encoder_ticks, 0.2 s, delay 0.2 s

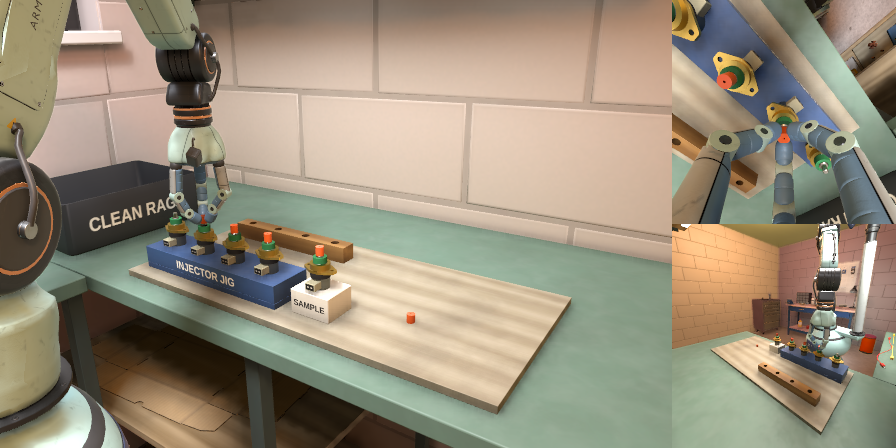R joints -41 14 116 -8 45 -79, 306 271 119, -1 -1 -100, -57 82 0, 7, tips 0 -11 147, 10 6 147, -10 6 146. Torso joints 268. Base. Camera -40 -561 398, 57 76 -33, 79 -61 -2
1584,2204,3365,1962,2560,1153,7,0,-11,147,10,6,147,-10,6,146,268,0,0,2048

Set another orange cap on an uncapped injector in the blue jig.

1584,2203,3365,1962,2560,1153,12,0,-15,147,12,8,147,-14,8,146,268,0,0,2048
